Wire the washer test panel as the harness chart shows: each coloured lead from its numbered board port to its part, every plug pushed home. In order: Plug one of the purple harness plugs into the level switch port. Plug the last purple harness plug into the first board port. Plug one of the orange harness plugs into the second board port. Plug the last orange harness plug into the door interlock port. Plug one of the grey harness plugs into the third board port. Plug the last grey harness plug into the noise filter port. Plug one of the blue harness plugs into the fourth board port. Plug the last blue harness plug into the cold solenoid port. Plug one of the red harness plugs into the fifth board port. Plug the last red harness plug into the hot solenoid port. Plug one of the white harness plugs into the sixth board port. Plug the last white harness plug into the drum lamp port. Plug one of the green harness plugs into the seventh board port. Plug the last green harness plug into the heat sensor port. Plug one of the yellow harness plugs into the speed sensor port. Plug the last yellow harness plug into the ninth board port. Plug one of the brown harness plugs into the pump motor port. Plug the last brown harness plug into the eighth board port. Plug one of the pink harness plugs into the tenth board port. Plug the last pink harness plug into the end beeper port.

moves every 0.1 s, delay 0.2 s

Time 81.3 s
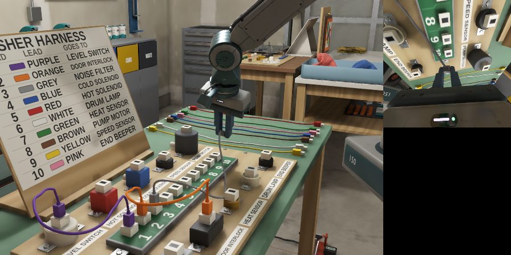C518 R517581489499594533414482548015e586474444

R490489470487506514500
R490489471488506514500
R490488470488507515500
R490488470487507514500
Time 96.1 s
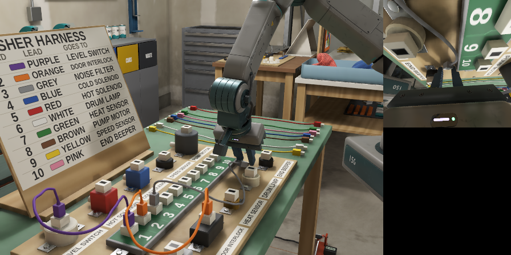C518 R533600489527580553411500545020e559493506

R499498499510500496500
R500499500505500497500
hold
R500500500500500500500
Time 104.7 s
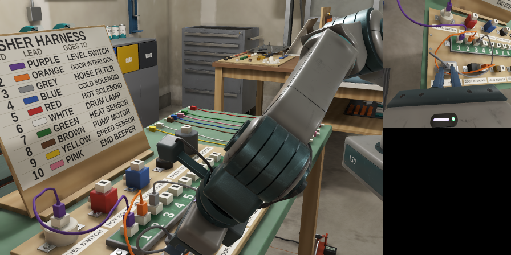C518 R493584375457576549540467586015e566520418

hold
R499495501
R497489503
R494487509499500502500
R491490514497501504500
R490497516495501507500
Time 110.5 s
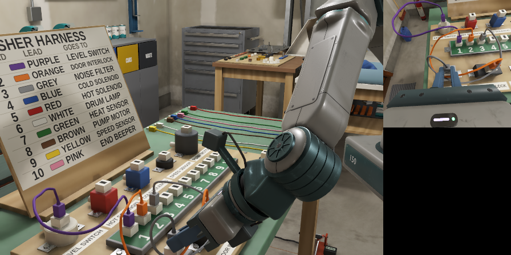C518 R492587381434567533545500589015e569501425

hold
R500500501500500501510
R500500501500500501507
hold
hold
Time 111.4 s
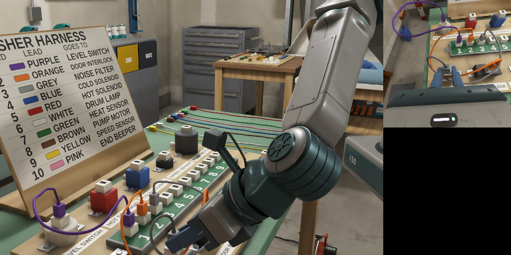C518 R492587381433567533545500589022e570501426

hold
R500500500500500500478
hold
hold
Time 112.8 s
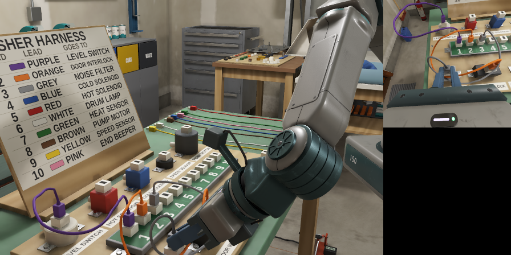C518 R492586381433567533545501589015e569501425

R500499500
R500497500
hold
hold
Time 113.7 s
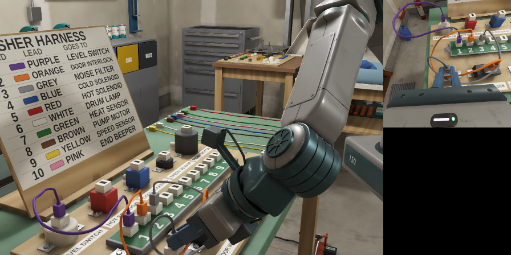C518 R492586381434567533545501589015e570501426

hold
hold
hold
R502498500
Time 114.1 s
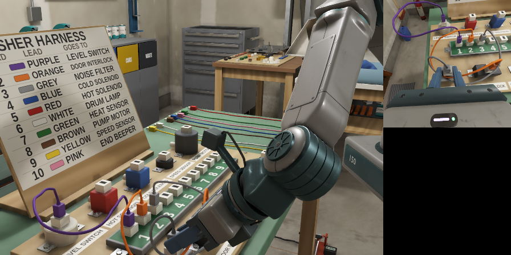C518 R492587381434567534545500589027e569501425

R504494499
R507488497
R510483495
R513477494500499500500
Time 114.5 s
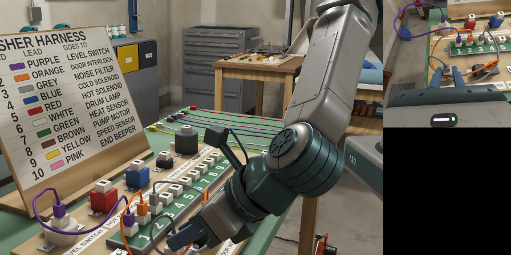C518 R494584380434567534545500589027e571500426

R514472496501499500500
R511467502503497499500
R506465509505495498496
R500465518507493498500
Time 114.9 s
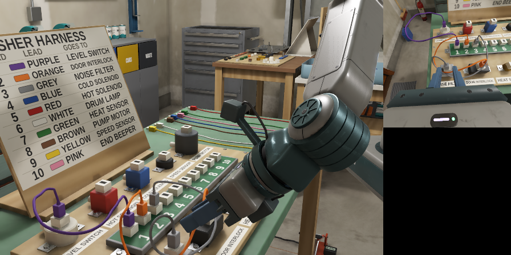C518 R499573379433567533543498590027e575493428

R496466525509491497500
R490466532511488497500
R485466538512487496500
R484469542513487496500
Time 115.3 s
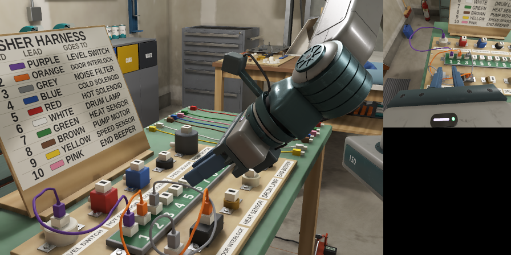C518 R498558388431565532530485594023e579482438

R486474542513487495500
R488481541513487494500
R490487541514487494500
R493495542514488493500
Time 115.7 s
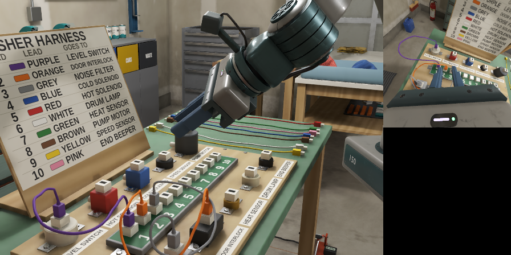C518 R491547406430564531510465593023e582473451

R496501542514489493500
R497505542513489492500
R497508542514489492500
R498509543514489492500
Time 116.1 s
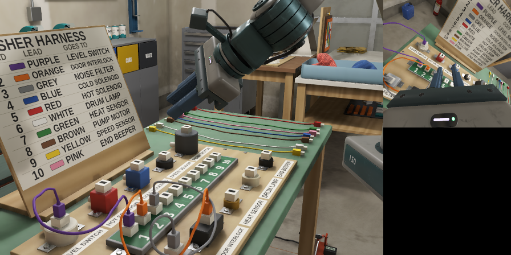C518 R489547424430564532490446584023e585468460

R498509543514489492500
R498508543514489492500
R498509542514489492500
R498509542514489491500
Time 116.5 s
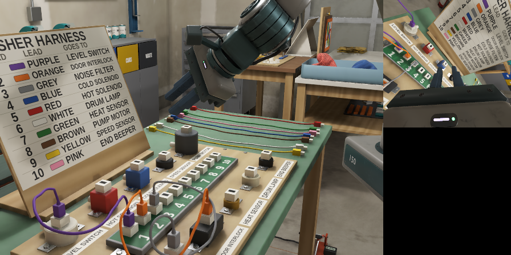C518 R488550442432565535470432567023e587466466

R498509542514489492500
R498509543513489492500
R498509542513489492500
R498508543514490492500
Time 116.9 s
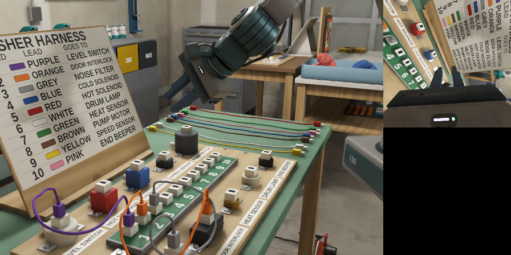C518 R487555460434565537452425546023e588465472

R498508543514490492500
R498508542514489492500
R498509542514489492500
R498509543514489492500
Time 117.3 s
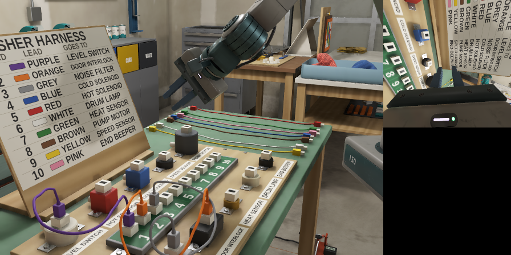C518 R486558478436565541438425522023e588464476

R498509544513489492500
R498510545512488492500
R498511546511487492500
R498512549510486491500
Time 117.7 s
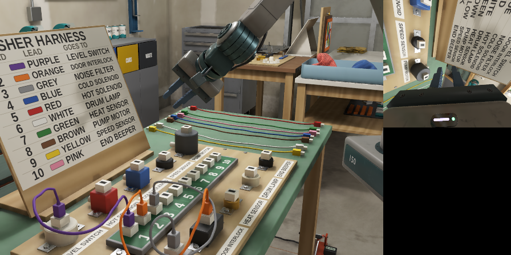C518 R485562497436564543428431496023e586465481

R498512551509486491500
R498513552508486492500
R499514553508485492500e494508527
R499514554507485491500e494509530
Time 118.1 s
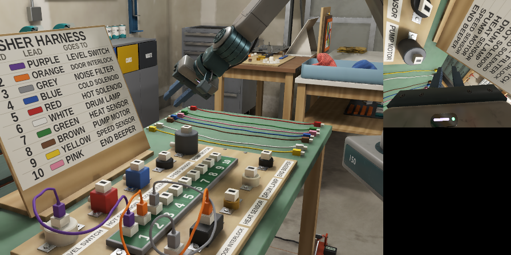C518 R484568518436566539423443471023e584467489

R499514554507485491500
R499514554507485491500
R499515554507485491500
R499514554507485491500
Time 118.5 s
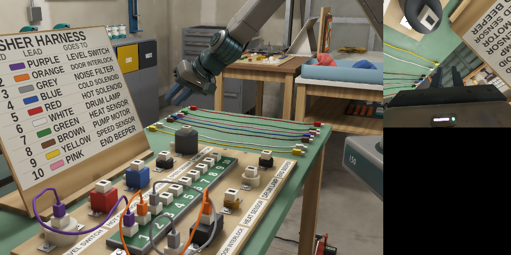C518 R483574541437571532425458448023e581472502

R500514554507485491500
R500514554507485491500
R499514554507485491500
R499514555507485491500
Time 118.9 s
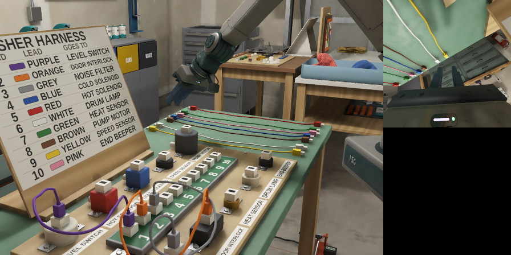C518 R483580564441576527435474429023e577479514

R499514554508485492500
R500513550507486493500
R500512546506487493500
R500510538505489494500
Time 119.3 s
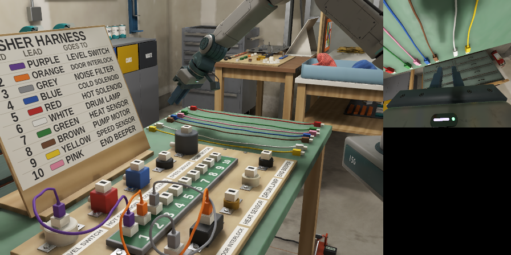C518 R483586587446581523449490414023e573491527

R500508529504492495500
R500505520503495497500
R500503512502497498500
hold
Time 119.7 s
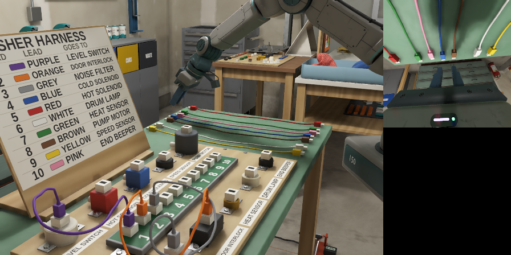C518 R483590600450584521461499408023e571501535

hold
hold
hold
R499501500501501502503
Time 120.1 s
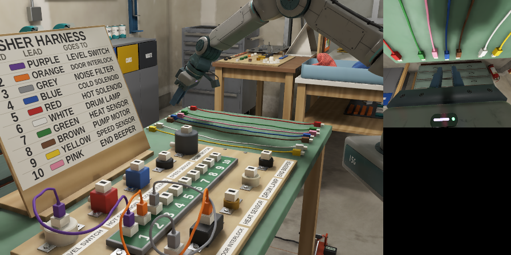C518 R483590601450584521461500408023e570502536

R500504500503502505500
R501507500505503509500
R502510499506504512500
R502512498506505513500
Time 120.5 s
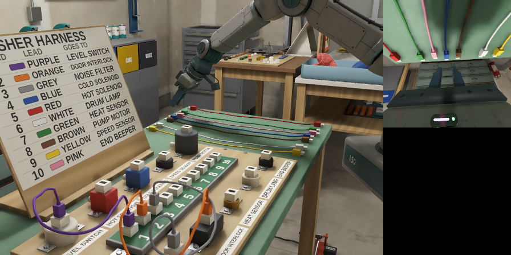C518 R483592601445579525459501409026e573501537

R501513498505504511500
R501513499504503507500
R500514500502502504500
R500514499
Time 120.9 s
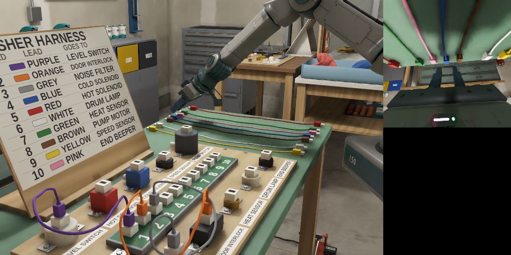C518 R483597601435568534454501411026e582503547

R500512500
R500507500
R500503500
hold
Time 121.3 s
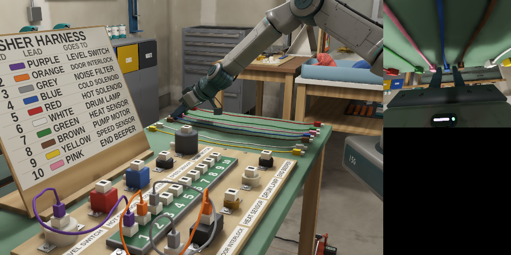C518 R483602601434567535453500412026e583507550

hold
R500500499500500500474
hold
R500500500
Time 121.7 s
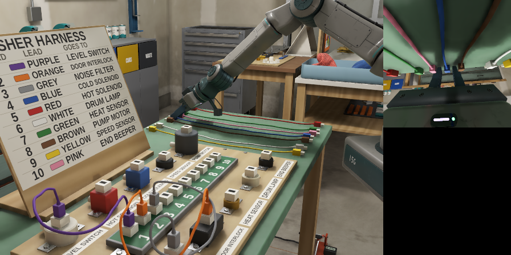C518 R483602601434567535453500412018e583507550

hold
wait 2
R500497500
R500494500
R500490499
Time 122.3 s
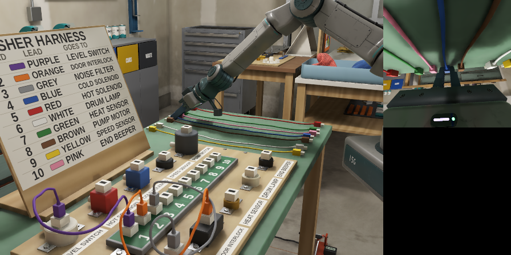C518 R483602601434567535453500412013e583507550

R500485499
R499478496498500500500
R499473491496501499500
R499469485494503498500
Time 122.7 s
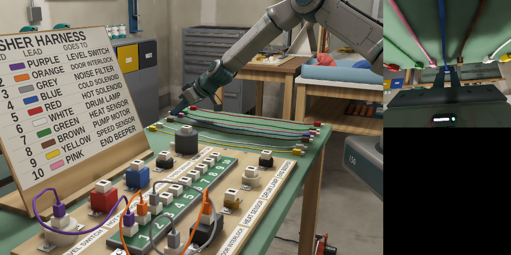C518 R483596600434567534453499412013e583502547

R498466479491504497500
R498463472488506496500e478469447
R498461467486507495500
R497460462484507495500
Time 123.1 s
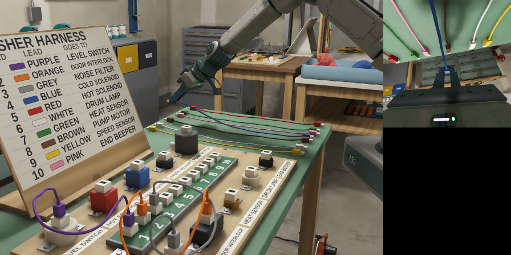C518 R483582592439574529448490415013e577490531

R497461461483508494500
R497461460483508494500
R497461459483508494500
R498461459482508494500
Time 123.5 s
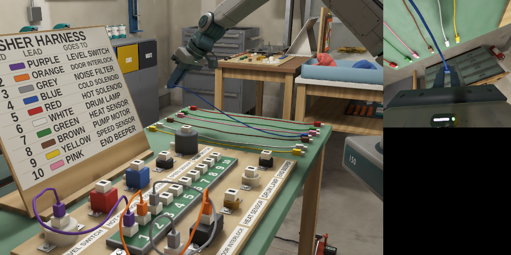C518 R482565575447583517438475426013e573481512

R497462459482508494500
R496465457483508494500
R497468455484509494500
R497474453486510494500
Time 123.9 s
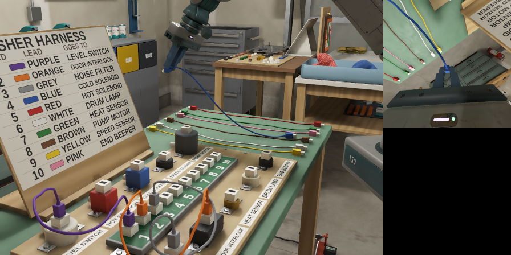C518 R481549558456590501427464442013e574477504

R497479451487512494500
R497486447488513494500
R497492445490514494500
R498496444491515494500
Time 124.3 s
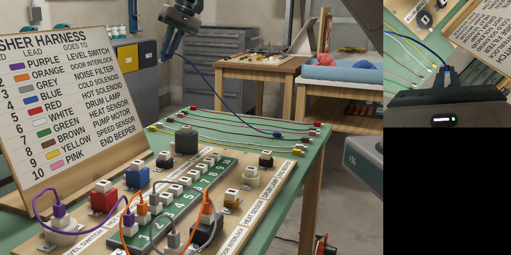C518 R480540537463592490415462463013e575474496

R498497443491516493500
R498497442491516493500
R498498442492516493500
R497498442492516493500
